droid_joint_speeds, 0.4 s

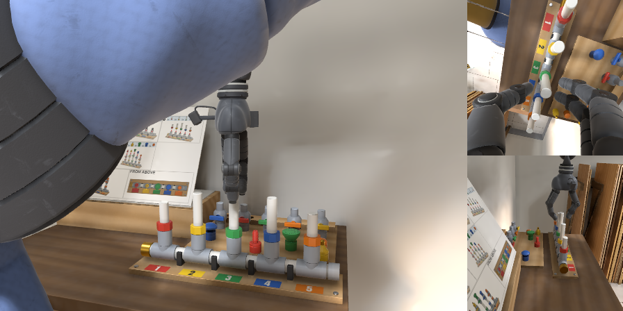R joints 129 33 -112 129 -70 25 157, 570 -108 1005, 0 0 -100, 89 46 0, 43, tips 0 -34 176, 15 35 177, -15 30 178. Torso joints 568. Camera -35 -471 1168, 85 51 -14, 51 -86 -1

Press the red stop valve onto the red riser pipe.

[0.08, 0.00, 0.04, -0.05, -0.04, 0.12, -0.10, 0.74, 0.000, 0.003, 0.001, 0.000, -0.030, 0.003, 0.000, 0.000, 0.000, 0.001]
